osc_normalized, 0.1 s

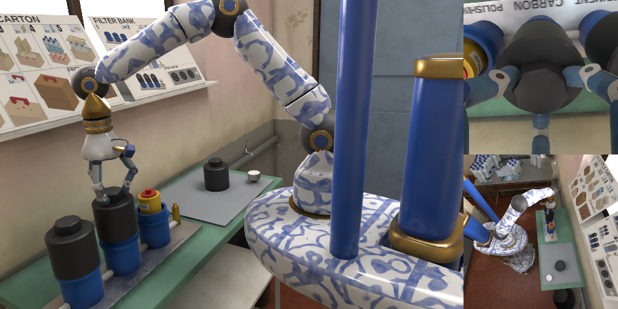R 426 335 215, 0 0 -100, 37 93 0, 42, tips 0 -30 146, 26 16 146, -24 14 146. Base. Camera -276 679 541, 64 -70 -32, -75 -66 -5

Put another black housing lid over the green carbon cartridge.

[0.001, 0.000, -0.012, 0.009, -0.009, -0.114, 0.61, 0.000, 0.000, 0.000, 0.000, 0.000, 0.000, 0.000, 0.000, 0.000, 0.000, 0.000, 0.000]
